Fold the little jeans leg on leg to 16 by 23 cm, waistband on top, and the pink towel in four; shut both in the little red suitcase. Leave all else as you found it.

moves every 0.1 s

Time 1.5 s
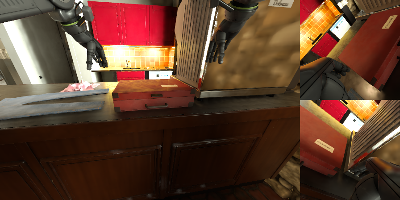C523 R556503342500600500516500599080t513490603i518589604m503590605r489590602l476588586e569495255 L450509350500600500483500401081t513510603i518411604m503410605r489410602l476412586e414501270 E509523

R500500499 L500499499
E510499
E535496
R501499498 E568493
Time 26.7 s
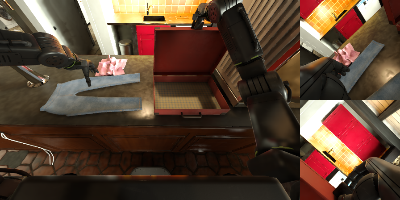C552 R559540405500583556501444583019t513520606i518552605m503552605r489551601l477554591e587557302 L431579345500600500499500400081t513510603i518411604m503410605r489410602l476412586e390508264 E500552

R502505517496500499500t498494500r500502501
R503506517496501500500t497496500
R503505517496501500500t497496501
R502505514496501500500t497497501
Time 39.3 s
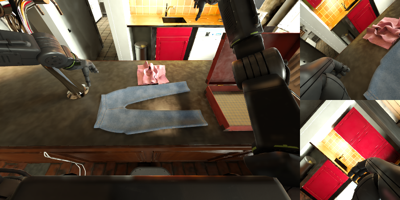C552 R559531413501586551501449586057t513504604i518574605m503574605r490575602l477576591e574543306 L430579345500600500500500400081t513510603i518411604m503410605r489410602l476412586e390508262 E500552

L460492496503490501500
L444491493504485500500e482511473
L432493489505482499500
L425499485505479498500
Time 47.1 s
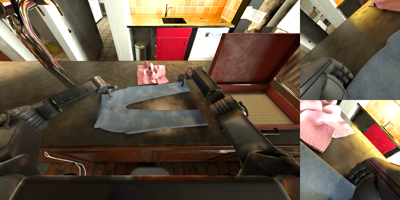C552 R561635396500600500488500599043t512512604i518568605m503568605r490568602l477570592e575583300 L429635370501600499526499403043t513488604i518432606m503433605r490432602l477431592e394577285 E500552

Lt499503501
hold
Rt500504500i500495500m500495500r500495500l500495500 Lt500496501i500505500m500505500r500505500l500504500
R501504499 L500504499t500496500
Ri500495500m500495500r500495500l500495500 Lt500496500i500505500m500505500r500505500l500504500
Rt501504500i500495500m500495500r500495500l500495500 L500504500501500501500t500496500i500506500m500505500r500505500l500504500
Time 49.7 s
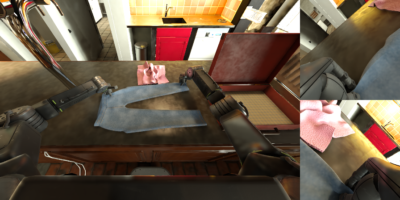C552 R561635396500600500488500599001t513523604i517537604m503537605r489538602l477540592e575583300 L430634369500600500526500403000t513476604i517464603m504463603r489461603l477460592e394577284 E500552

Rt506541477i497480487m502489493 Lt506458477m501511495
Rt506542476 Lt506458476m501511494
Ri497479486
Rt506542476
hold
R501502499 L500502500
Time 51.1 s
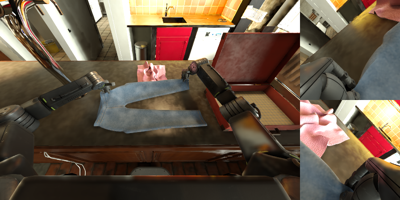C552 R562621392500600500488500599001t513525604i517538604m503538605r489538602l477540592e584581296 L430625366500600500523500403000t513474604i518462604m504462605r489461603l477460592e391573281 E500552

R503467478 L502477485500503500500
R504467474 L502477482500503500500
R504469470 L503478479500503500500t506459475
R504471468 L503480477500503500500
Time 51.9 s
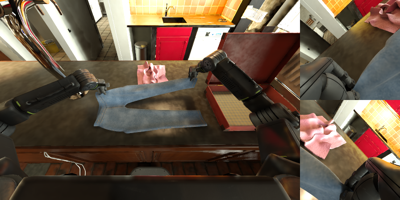C552 R564602371501600501488499599001t513525604i517538604m503538605r489538602l477540592e603576285 L432612352500600500516500401000t513474604i518462604m504462605r490461603l477460592e383566273 E500552

R505487459e529481477 L504491471
R504490461e525484477 L504493472499502500500
R504494467e520485480 L503495476499502500500
R503496473e515487484 L502497481
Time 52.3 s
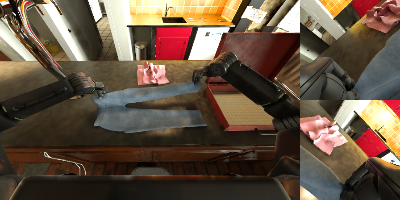C552 R565599359501600501488499599001t513525604i517538604m503538605r489538602l477540592e613570277 L433609343500600500513500401000t513474604i518462604m504462605r489461603l477460592e380564269 E500552

R503498481 L501499487500501500500
R502498488 L501500491500501500500
R501499493 L500500495
hold
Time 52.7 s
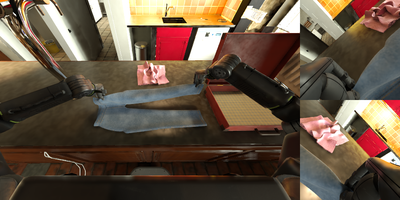C552 R566599355500600500488500599001t513525604i517538604m503538605r489538602l477540592e616568273 L433610340500600500512500401000t513474604i518462604m504462605r489461603l477460592e378564267 E500552

hold
hold
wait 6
R501499494503500501500 L500498495503500500500
R502499488507500501500 L501498490507501501500
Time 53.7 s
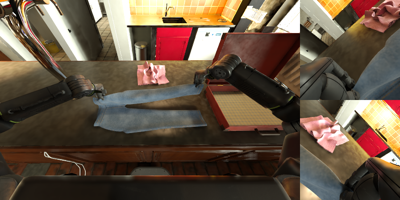C552 R566599354500600501488499599001t513525604i517538604m503538605r489538602l477540592e616567273 L433610340500600501512501401000t513474604i518462604m504462605r489461603l477460592e378564266 E500552

R503499480512500501500 L502499484511501501500
R504500474515500502500 L502500480515502502500
R504502470517500502500 L502501478517502502500
R504504468518500503500 L503502477518502502500
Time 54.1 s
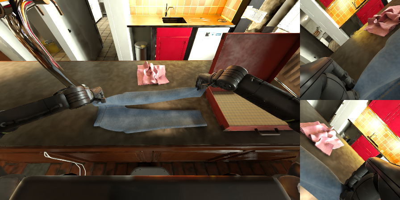C552 R567599348498599517488483598001t513525604i517538604m503538606r489538602l477540592e622566262 L434609335498599517510517402000t514474604i518462604m504462605r489461603l477460592e375563260 E500552

R503506468518500503500 L503504477519502502500
R503508469519500503500 L503505477519502502500
R503509469519500502500 L503506478520502501500
R503511470519499502500 L502507478519502501500
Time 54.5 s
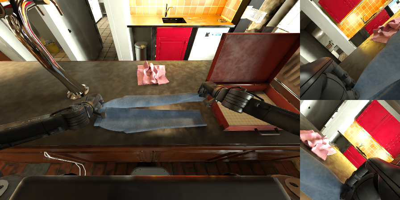C552 R568601338496592539490461591000t514526604i518539604m503539606r489538602l477540592e627561248 L435611329496592538508539408000t514473604i518461604m504462605r489461603l477460592e373564253 E500552

R503512470519499502500 L502509479520502501500
R503514472519499502500 L502509480519502502500
R502515473518499503500t505540476 L502510481519502502500i496524485
R502515475517499503500 L503511482517502501500t505461476
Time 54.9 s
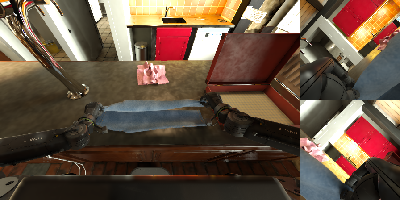C552 R569606329494581558490441580000t514526603i518539604m503539606r489538602l477540592e629556240 L435614323496581558505559419000t514472604i518460605m504463605r489461603l477460592e373566249 E500552

R501516476512499502500 L503512482512502500500
R502518477i496476485 L502513483506502500500
R502520478 L502514484502502500500
R502523479 L501515485500502500500
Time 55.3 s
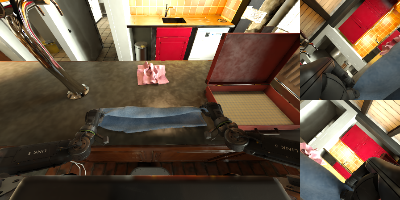C552 R570611323492574566491433574000t514527603i518540605m503539606r489538602l477540592e629557239 L436617318497574567503567426000t515472603i518460605m504463605r489461603l477460592e373569247 E500552

R502525481t505540476 L501516487500502500500
R502526484 L501517488500503500500
R502525487 L501517490
R501523490 L501516492500502500500
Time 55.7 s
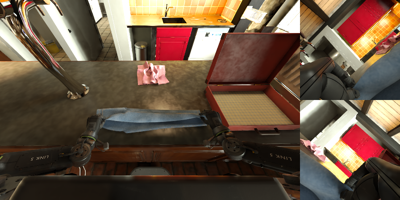C552 R570621316492574566491433574000t514527603i518540605m503540606r489538602l477540592e629560238 L437624313499574567501567426000t515472603i518460605m504463605r489461603l477460592e374571246 E500552

R501521493 L500514494500502500500
R500520494 L500514496
R500519496 L500512497
R500516497 L500510498500501500500
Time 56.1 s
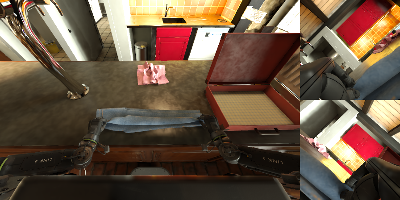C552 R570628314492574566491433574000t514527603i518540605m503540606r489538602l477540592e628565239 L437629312501574567500567426000t515472603i518460605m504463605r489461603l477460592e374573246 E500552

R500510498 L500506498
L500503499
hold
hold
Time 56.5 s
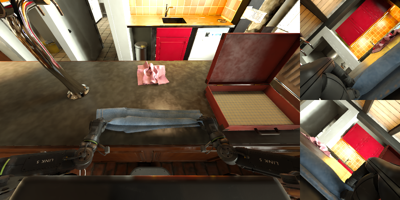C552 R570631314492574566491433574000t514527603i518540605m503540606r489538602l477540592e627567239 L437631312501574567499567426000t515472603i518460605m504463605r489461603l477460592e375574246 E500552

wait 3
R500500501 L499500500
hold
hold
L500500500
hold
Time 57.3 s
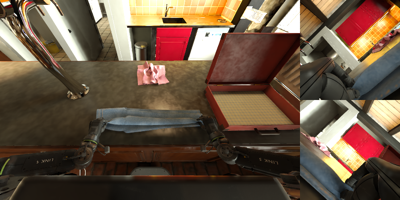C552 R570631314492574566491433574000t514527603i518540605m503540606r489538602l477540592e627567239 L437631312501574567499567426000t515472603i518460605m504463605r489461603l477460592e375574246 E500552

hold
R500491501501500500500 L500495501
R500482504502500500500 L500489502502499500500
R499470509503500501500 L499481505503499500500
R499463513505500501500 L498476508505498500500
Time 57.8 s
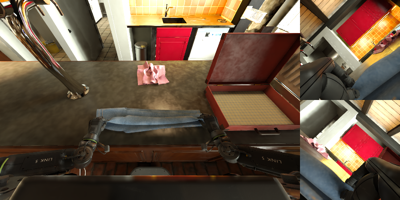C552 R570627315492574567491432573000t514527603i518540605m503540606r489538602l477540592e628564239 L437629313501574568499568426000t515472603i518460605m504463605r489461603l477460592e374573246 E500552

R498459517505500501500 L498473511505498500500
R498460520506500500500 L498474512506497500500
R498464523506500500500 L498476514506497500500
R498469524506500501500 L498479515506497500500
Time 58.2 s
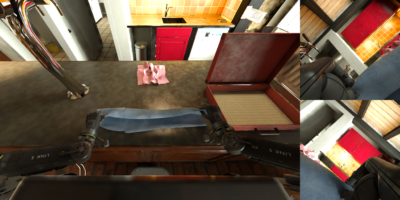C552 R570612323491569572491428568000t514527603i518540605m503540606r489538602l477540592e629559239 L436619317498569572502572431000t515472603i518460605m504463605r489461603l477460592e374571246 E500552

R497472528506500501500 L498482517505497500500e501499509
R497475531506500501500 L498484519505497500500
R497477535506500501500 L497486522506497501500
R496480537505500501500 L496487524506498501500
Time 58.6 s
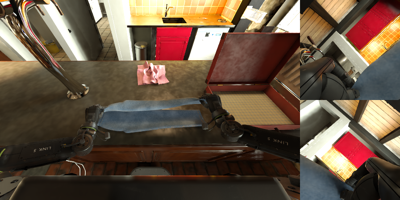C552 R569603334490564576492423564000t514527603i518540605m503540606r489538602l477540592e628562242 L435613324496564576504576436000t515471603i518460605m504463605r489461603l477460592e374571249 E500552

R496483537505500500500e494518519 L496489523505498501500
R496487534505500500500 L497491521504498500500
R497491527 L497494517504498500500
R498494520503500500500 L498496512
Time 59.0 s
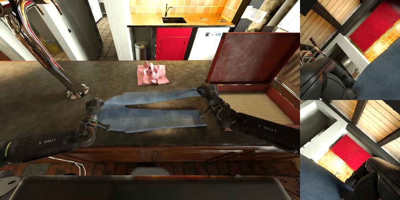C552 R567598346490560579492420560000t514527603i518540605m503540606r489538602l477540592e626568248 L434609332494560579505580440000t515471603i518459605m504463605r489461603l477460592e375572252 E500552

R499496511 L498497507
hold
R500499500
L500500498
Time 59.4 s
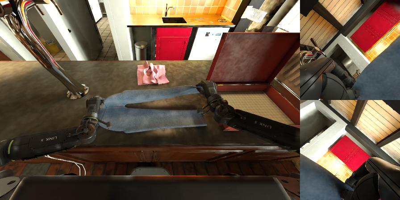C552 R567597349490559580492419558000t514527603i518540605m503540606r489538602l477540592e625569249 L434609334493559580505581441000t515471603i518459605m504463605r489461603l477460592e376573253 E500552

hold
hold
hold
R500505498499500500500 L500502498499500500500
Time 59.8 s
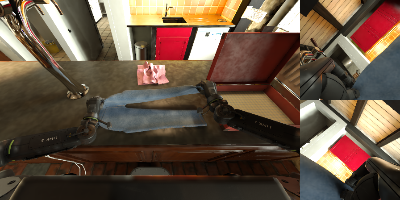C552 R567597349490559580492419558000t514527603i518540605m503540606r489538602l477540592e625570250 L434609334493559580505581441000t515471603i518459605m504463605r489461603l477460592e376573253 E500552

R500512498498500500500 L500505496498500500500
R500520497496500500500 L500509494496501500500
R501525495495500500500 L500512492494501500500
R501527493495500499500 L500514491493501499500
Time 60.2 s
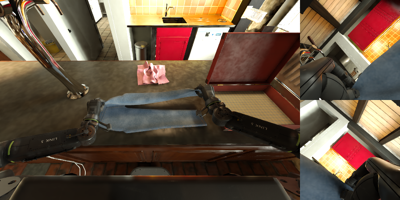C552 R567605348490563577492422562000t514527603i518540605m503540606r489538602l477540592e625571250 L434613333494563577505577437000t515471603i518459605m504463605r489461603l477460592e376573252 E500552

R501528491495500499500 L501514489493501499500
R501526489495500499500 L501514489494501499500
R501524487494500499500 L501513488494502500500
R501523484494500499500 L501513488495502500500
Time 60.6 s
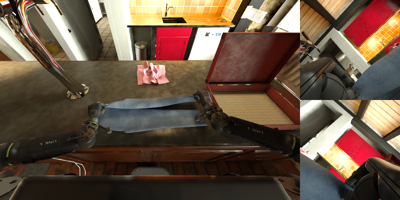C552 R568614345491567573492426567000t514527603i518540605m503540606r489538602l477540592e624573249 L434618329496569572504572431000t515471603i518459605m504463605r489461603l477460592e375573251 E500552

R502521481494500499500 L501513487495502500500
R502520477494500499500 L501513487495501500500
R503518474495500499500 L502512486495501500500
R503517473495500499500 L502511486495502500500
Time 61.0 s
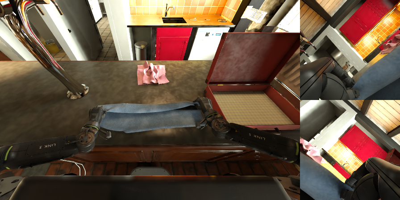C552 R568621337492572569491431572000t514527603i518540605m503540606r489538602l477540592e625572246 L435622325497573568503568427000t515471603i518459605m504463605r489461603l477460592e375573250 E500552

R503516473495500500500 L502511486496502499500
R503514473496500500500 L501511485497502499500
R503513473497500500500 L501511485498502500500
R502511474497500499500 L501509486498502500500
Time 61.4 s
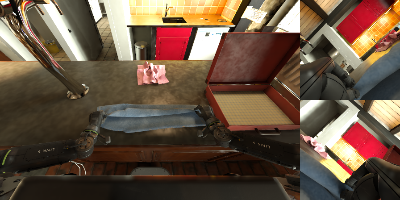C552 R569626328492575565491434575000t514527603i518540605m503540606r489538602l477540592e626570243 L436627320499575566501566425000t515471603i518459605m504463605r489461603l477460592e375573249 E500552

R502508477 L502508487498502500500
R502506481 L501505490
R502504486499500500500 L501504492499501500500
R501502491
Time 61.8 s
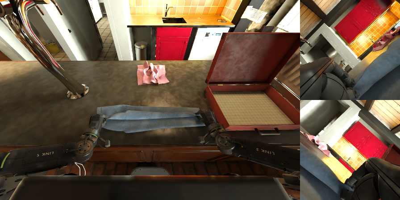C552 R570629322492576564490436576000t514527603i518540605m503540606r489538602l477540592e627568241 L436629317500576564500564424000t515471603i518459605m504463605r489461603l477460592e374573248 E500552

hold
R500500498
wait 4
R500499498 L500499498
hold
hold
R500500496 L500500496
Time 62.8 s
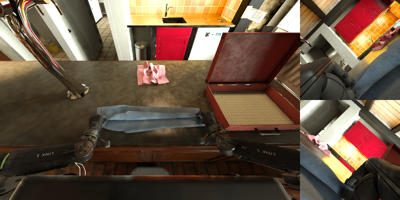C552 R570629321492577564490436576000t514527603i518540605m503540606r489538602l477540592e627568241 L436629316500577564500564423000t515471603i518459605m504463605r489461603l477460592e374573247 E500552

R500501494 L500501494
R500501492 L500501492
R501501491 L500501492
R501501491 L500501492
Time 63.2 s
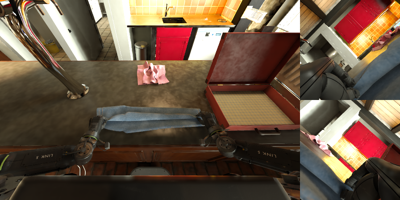C552 R570629319492577564490436576000t514527603i518540605m503540606r489538602l477540592e627567240 L436629315500577564500564423000t515471603i518459605m504463605r489461603l477460592e374573247 E500552

R501501492 L500501493
R500501495 L500500494
hold
hold
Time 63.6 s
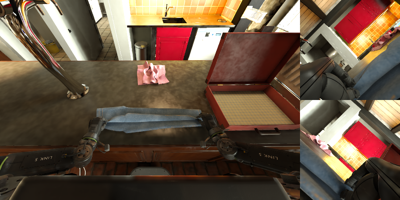C552 R570630318492577564491436576000t514527603i518540605m503540606r489538602l477540592e627567240 L436629313500577564500564423000t515471603i518459605m504463605r489461603l477460592e374573246 E500552

L500500499
R500499498
Rt505539477i496476485 Lt504463477i496524485
R500499498t503531485i498486492m501495495r499506501l498505501 L500499498t502471486i498515492m500503497r499494501l498494501
R500498498t500508498i500506500m500514501r498517502l497516501 L500498498t499493497i500495499m499485501r499486501l497483501
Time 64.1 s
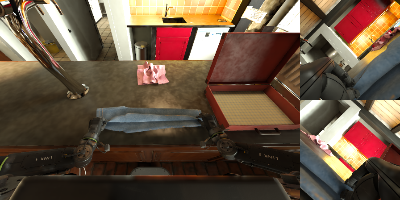C552 R570630317492577564490436576000t514527603i518540605m502540606r489539602l476541592e627566240 L437630313500577564500564423000t515471603i518459605m503462605r489461603l477459592e374573246 E500552

Rt499490501i500521500m500520499r499522501l500523500 Lt498512501i500482501m500477501r499480500l499479500
R500497498t499485501i500520500m502520499r501519500l501519499 L500498498t498517502i500479500m501479501r500482499l501480499
Rt499482501i499520499m502514498r501510499l502511499 L500497498t498519502i499480499m501485500r501488499l502489499
R500497498t500492501i500508500m501506500r501505499l501505499 Lt500508500i500491499r501493499l501494499
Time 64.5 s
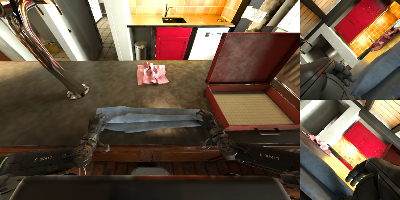C552 R570629317492577564490436576032t513517604i518562605m503562605r489561603l476563592e627566239 L437629313500577564500564423032t512483605i518438606m503439606r489440602l476437592e374573246 E500552

Rt500498500i500502500m500502500 L499497498t500502500i500498500m500498500
R500498498 Lt500499500
R500498498 L500498498i500502500
R500497498i500499500 L500498498t500499500i500501500
